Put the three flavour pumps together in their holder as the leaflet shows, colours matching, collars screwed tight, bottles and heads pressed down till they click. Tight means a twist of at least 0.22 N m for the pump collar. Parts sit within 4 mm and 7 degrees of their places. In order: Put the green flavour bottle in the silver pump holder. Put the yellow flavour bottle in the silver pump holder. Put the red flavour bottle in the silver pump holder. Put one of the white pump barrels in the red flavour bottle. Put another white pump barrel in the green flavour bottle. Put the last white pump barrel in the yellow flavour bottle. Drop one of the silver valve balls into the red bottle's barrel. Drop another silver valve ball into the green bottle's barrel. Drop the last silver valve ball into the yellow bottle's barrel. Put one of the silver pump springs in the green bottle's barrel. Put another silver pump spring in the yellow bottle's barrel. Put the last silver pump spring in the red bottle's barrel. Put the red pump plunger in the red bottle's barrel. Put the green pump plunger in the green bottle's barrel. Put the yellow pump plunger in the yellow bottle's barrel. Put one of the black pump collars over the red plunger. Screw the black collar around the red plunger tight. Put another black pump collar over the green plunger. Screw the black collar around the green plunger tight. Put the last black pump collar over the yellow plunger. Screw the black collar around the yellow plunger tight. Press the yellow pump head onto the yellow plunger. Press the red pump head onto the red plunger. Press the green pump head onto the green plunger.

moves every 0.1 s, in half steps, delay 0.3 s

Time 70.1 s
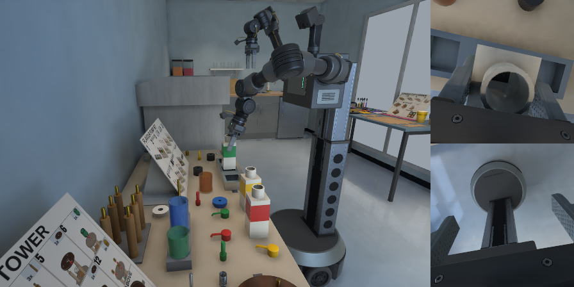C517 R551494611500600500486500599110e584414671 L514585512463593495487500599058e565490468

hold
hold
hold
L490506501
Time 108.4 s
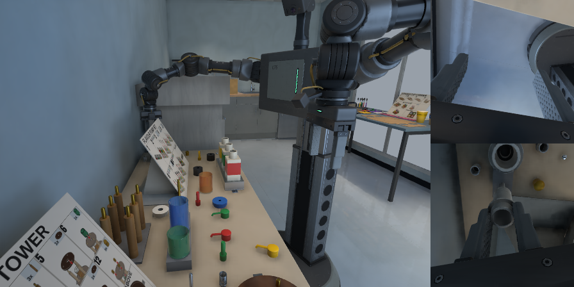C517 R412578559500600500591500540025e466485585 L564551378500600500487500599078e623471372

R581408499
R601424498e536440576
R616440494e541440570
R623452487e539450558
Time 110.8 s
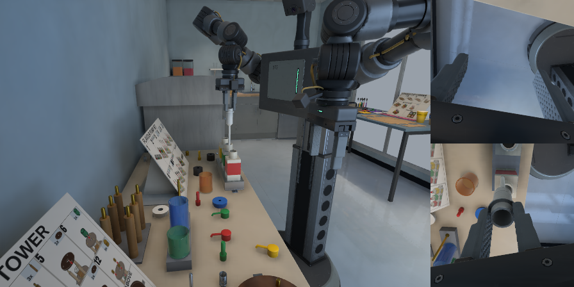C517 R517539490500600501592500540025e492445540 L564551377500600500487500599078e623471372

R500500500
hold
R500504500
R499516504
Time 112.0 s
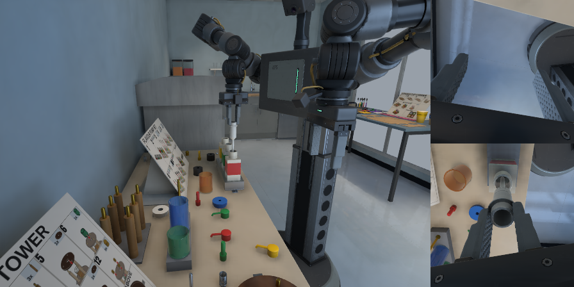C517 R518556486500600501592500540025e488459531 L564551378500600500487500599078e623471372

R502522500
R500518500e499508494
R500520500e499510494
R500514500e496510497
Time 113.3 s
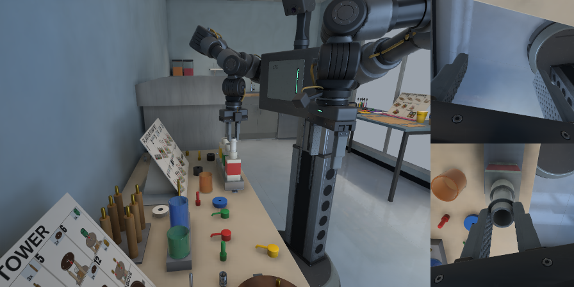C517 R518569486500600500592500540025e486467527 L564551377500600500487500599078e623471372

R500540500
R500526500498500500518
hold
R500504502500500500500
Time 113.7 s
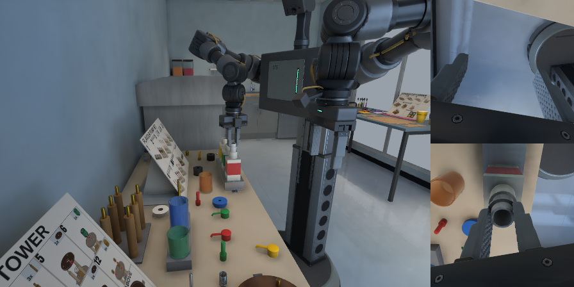C517 R518578486500600500592500540025e485474525 L564551378500600500487500599078e623471372

R500500500
R500496500
R500480500
R497464504
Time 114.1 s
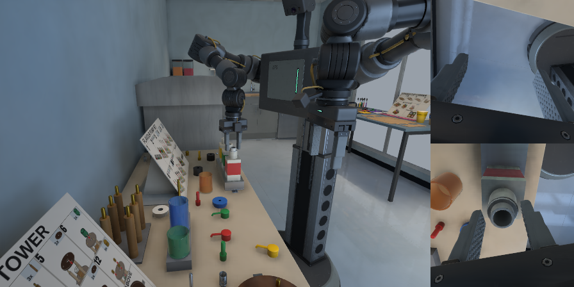C517 R518580487500600500592500540043e485475524 L564551378500600500487500599078e623471372

R489460519
R477470537e484468542
R456484569500502500500e468476570
R439492595e454486599
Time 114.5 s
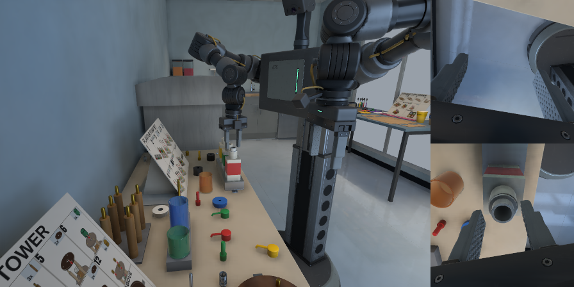C517 R518575487500600500592500540043e485471527 L564551377500600500487500599078e623471372

R428498609500504498500e449494618
R424498611
R421498608500504500500
R417496604
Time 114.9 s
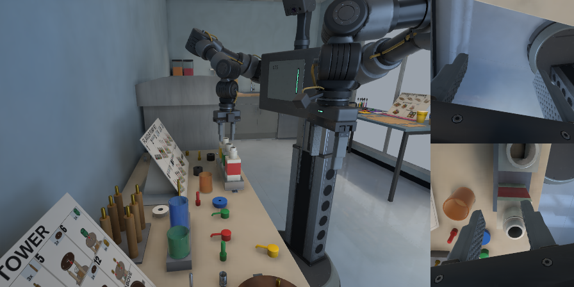C517 R508572502500600500592500539043e476467546 L564551377500600500487500599078e623471372

R412496599502504500500e486500631
R408496596e492514632
R405496592500504500500e498526629
R403498592
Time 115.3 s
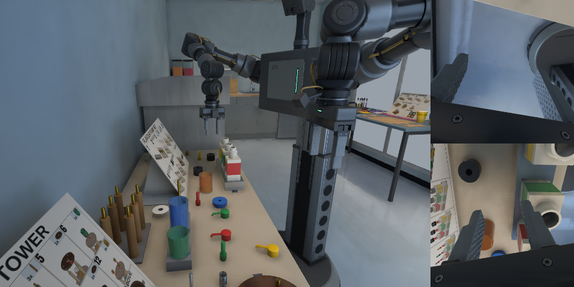C517 R491571524500600499593500537043e470468574 L564551378500600500487500599078e623471372

R398498585502504502500
R394496578e511528582
R393496574502502500500
R389498574500504500500
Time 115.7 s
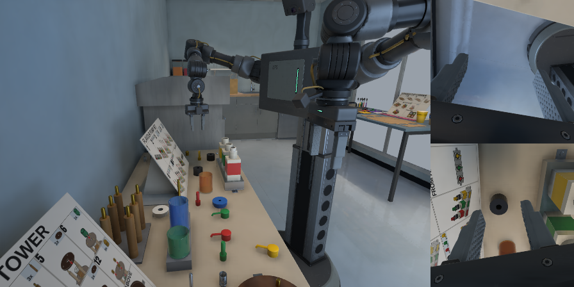C517 R471571543501600499594499534043e471472599 L564551378500600500487500599078e623471372

R384504565
R379508556502504502500
R376512548
R377514544502502502500e481530461
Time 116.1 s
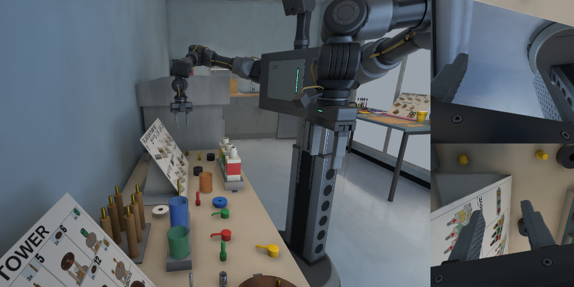C517 R449570558501600499595499532043e473477609 L564551377500600500487500599078e623471372

R383514541500502502500
R398514536500502502500
R422510528
R449504515502502502500
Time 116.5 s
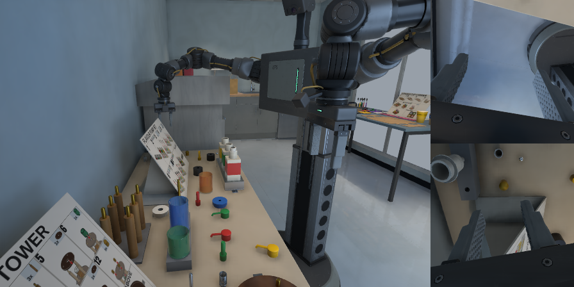C517 R424573569501600500595499530043e469483602 L564551377500600500487500599078e623471372

R475500503
hold
hold
hold
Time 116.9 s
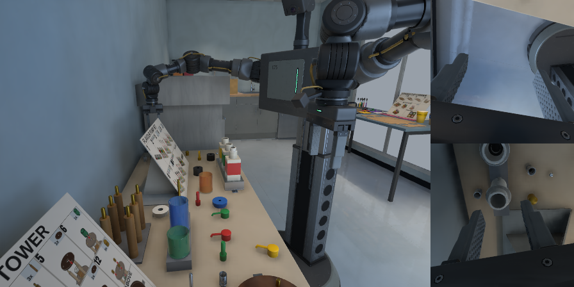C517 R410574574501600500596499529043e467487592 L564551378500600500487500599078e623471372

R500510500
R502522500
R502536502
R502544502
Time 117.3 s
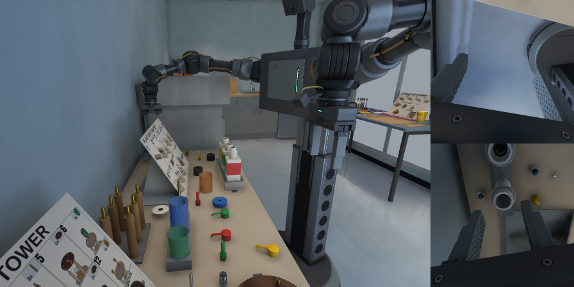C517 R410575574500600500596500529043e467487592 L564551378500600500487500599078e623471372

R502538502
R500524500
R500510500
hold
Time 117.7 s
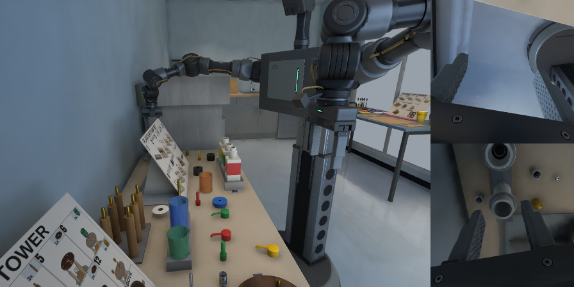C517 R410582574500600500596500529043e466492592 L564551378500600500487500599078e623471372

hold
hold
hold
hold
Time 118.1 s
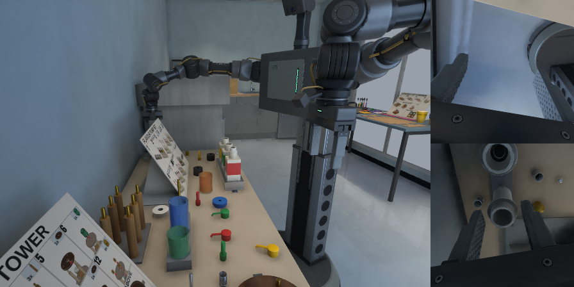C517 R410584574500600500596500529043e466492592 L564551378500600500487500599078e623471372

hold
hold
hold
R500500500500500500476
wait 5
R500488500
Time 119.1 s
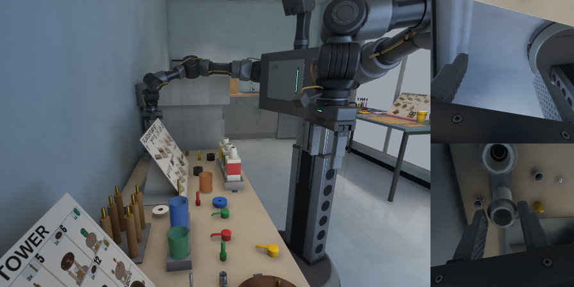C517 R410584574500600500596500529026e466492592 L564551378500600500487500599078e623471372

R500468502500500500493
R500436500500500500504
R502402500
R513388496
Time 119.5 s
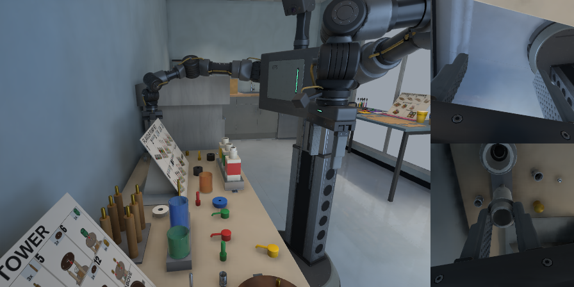C517 R410582574500600500596500529025e466491592 L564551378500600500487500599078e623471372

R532400490
R558424478
R585450469
R606466462500498500500
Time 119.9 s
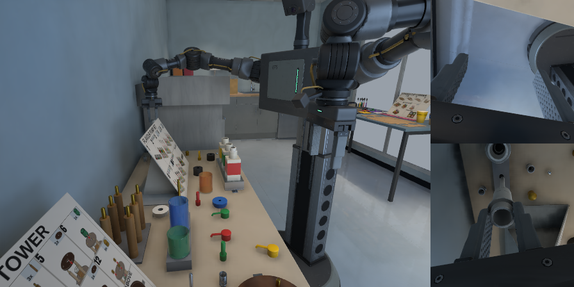C517 R413561573500600500596500529025e469478596 L564551377500600500487500599078e623471372

R615474455e529468554
R618478450e526464534
R618480446e520468519
R617480443e513474508
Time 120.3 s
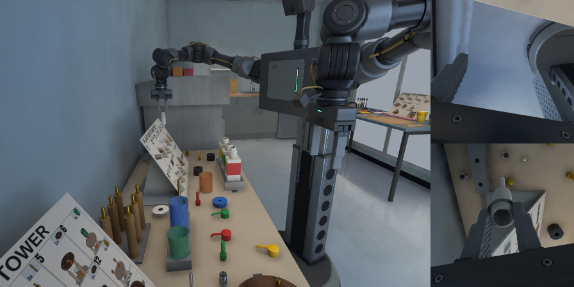C517 R432553566499600500596501530025e475470608 L564551378500600500487500599078e623471372

R615480441498498498500e507476493
R614480437e507460475
R612480435e508454459
R612478433e503460446
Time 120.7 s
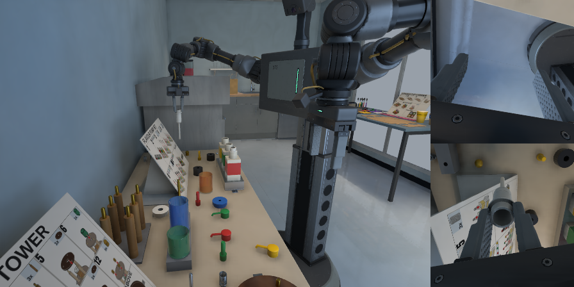C517 R456549555498600500595501530025e478464610 L564551377500600500487500599078e623471372

R611478428e501464436
R607480424e503460422
R605480424e506458412
R604480421500498498500e510460400
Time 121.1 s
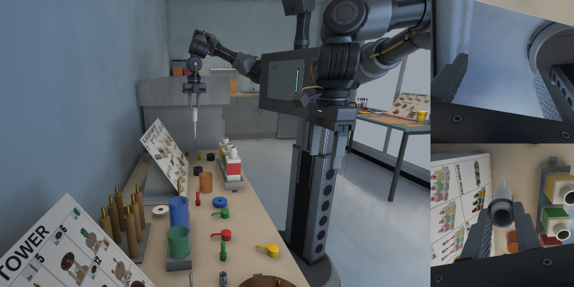C517 R478544542498600500595502530025e479455600 L564551378500600500487500599078e623470372

R604480419e516460395
R598486419e519468394
R590492421e523474394
R573500435e520484412
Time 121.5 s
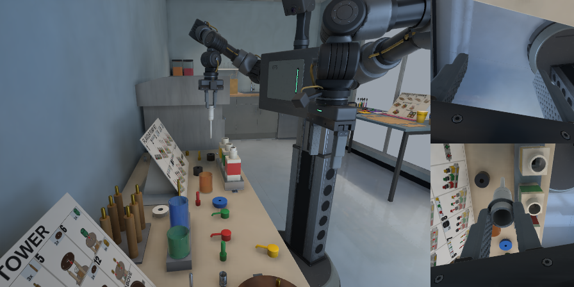C517 R499540526498600500595501531025e481446580 L564551378500600500487500599078e623471372

R548504456e514494439
R528504476e505500466
R511500491498498498500e502500488
R502500500
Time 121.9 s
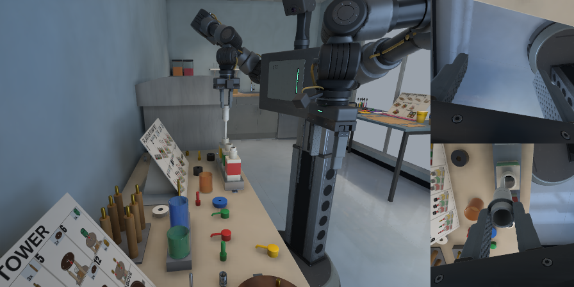C517 R514539513499600501595501531025e486442562 L564551377500600500487500599078e623471372

hold
hold
R500516500
R500536500
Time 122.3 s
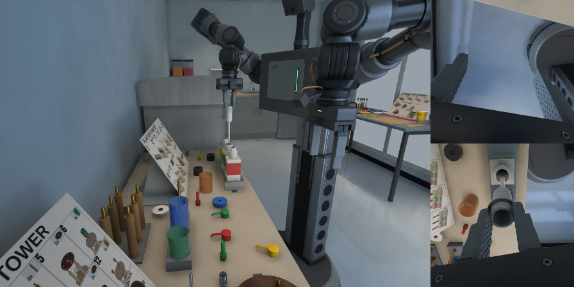C517 R515539512500600500595500532025e486443561 L564551378500600500487500599078e623471372

R498558502
R498572502
R500582502e475558458
R500580500e479558459
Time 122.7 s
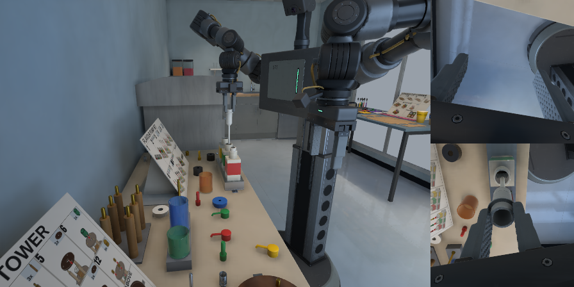C517 R515546512500600500595500532025e483447557 L564551378500600500487500599078e623471372

R500566500
R502550500
R502534502
R500522500
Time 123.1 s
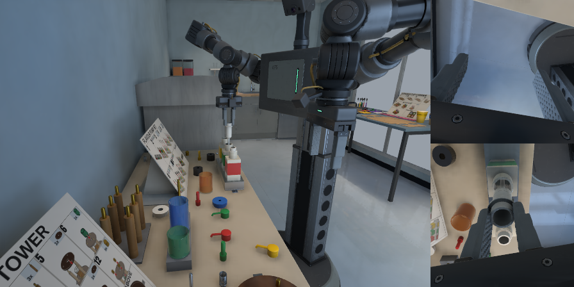C517 R515562512500600500595500532025e479459549 L564551377500600500487500599078e623471372

R500518500
R500518500
R500514502
hold
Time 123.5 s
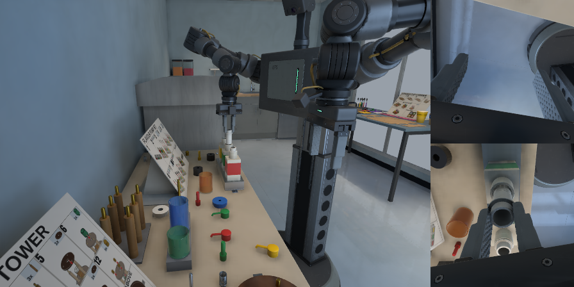C517 R515568512500600500595500532025e477465547 L564551378500600500487500599078e623471372

hold
R500498500
hold
hold
hold
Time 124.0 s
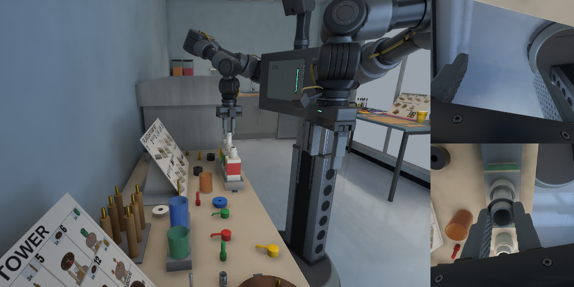C517 R515569512500600500595500532025e477466546 L564551378500600500487500599078e623471372

R500498498
hold
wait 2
R498512500
R500526500
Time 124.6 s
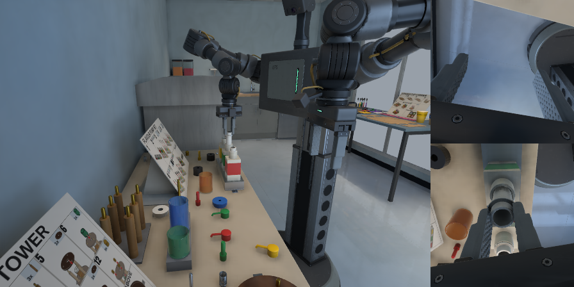C517 R515569512500600500595500532025e477466546 L564551378500600500487500599078e623471372

R500540500
R500546500
R500540502
R500526502500500500517
hold
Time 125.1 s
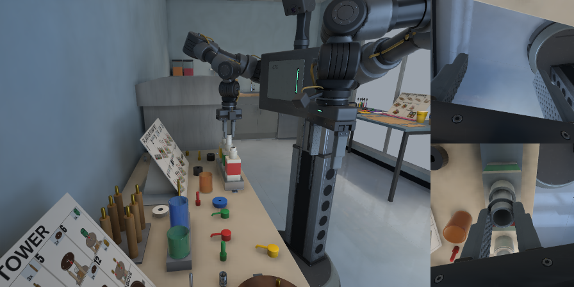C517 R515575512500600500595500532025e475473544 L564551378500600500487500599078e623471372

R500504500
hold
R500496500
R500478500
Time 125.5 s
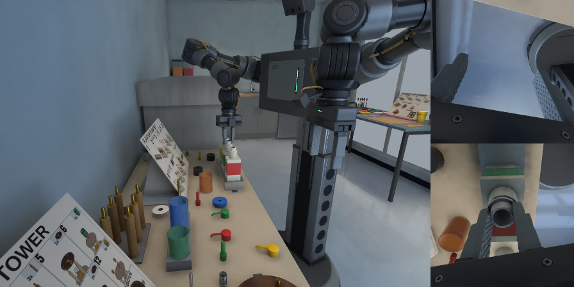C517 R515580512500600500595500532038e475477543 L564551378500600500487500599078e623471372

R497462504e508458513
R484458514
R466466528502500500503
R435478548506500501500
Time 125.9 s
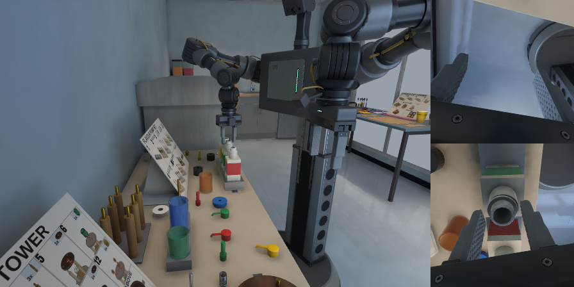C517 R515577512500600500595500532042e475473544 L564551377500600500487500599078e623471372

R406486564508502503500
R391490576508502503500
R390490578506500503500e489492612
R392490578508500503500e496492602
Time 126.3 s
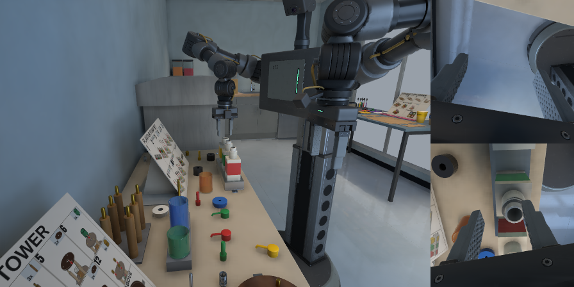C517 R505571519499600503595500532045e472468559 L564551377500600500487500599078e623471372

R393490576508500503500e502494591
R393490576508500503500
R391488576508500503500
R390490578510500503500
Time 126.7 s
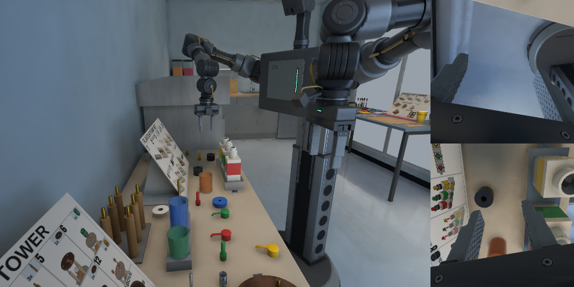C517 R483569535498600507595500532045e471467581 L564551378500600500487500599078e623471372

R392490578510500503500
R391494576507500505500e506502533
R391498576507500505500e503504521
R389508576507500505500e496524516
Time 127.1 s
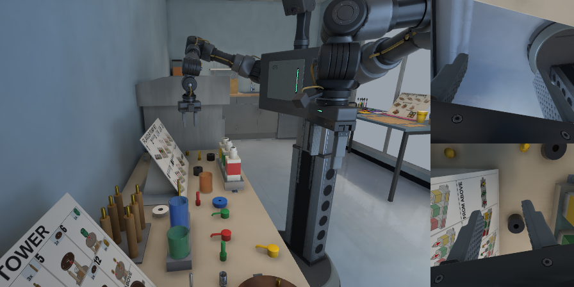C517 R460567550497599513595499532045e472468595 L564551378500600500487500599078e623471372

R391516576510500503500e489538507
R393522574508500503500
R391522574507500505500e484542486
R398522569507500505500e483546477
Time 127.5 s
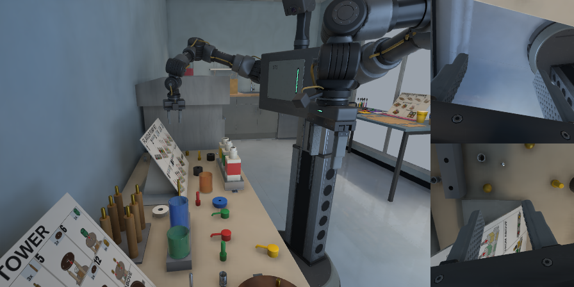C517 R438567566495598517595500531045e471472599 L564551377500600500487500599078e623471372

R409520562507498505500
R432514543506498503500
R456508526506500503500
R479504509
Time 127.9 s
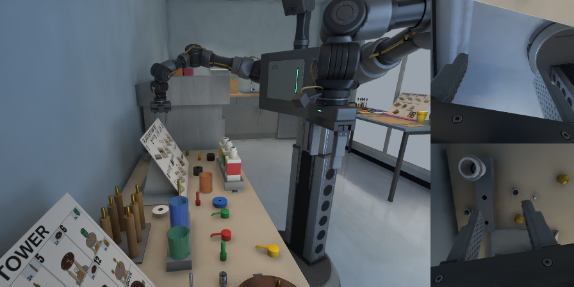C517 R416572581493597522595499531045e468480595 L564551378500600500487500599078e623470372

hold
hold
R500500500
R500502502
